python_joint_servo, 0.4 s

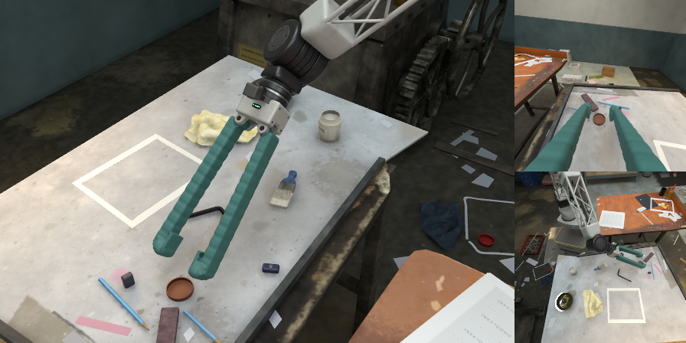R joints -43 37 96 74 49 61, 590 907 77, -25 75 -61, 95 32 0, 62. Torso joints 178. Camera -33 1124 793, 66 -39 -64, -54 -84 -3
arm.servo_j([-0.752, 0.640, 1.682, 1.285, 0.859, 1.072])
arm.gripper.move(0.062)
torso.move(0.178)

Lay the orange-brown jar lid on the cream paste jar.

arm.servo_j([-0.758, 0.654, 1.681, 1.300, 0.852, 1.058])
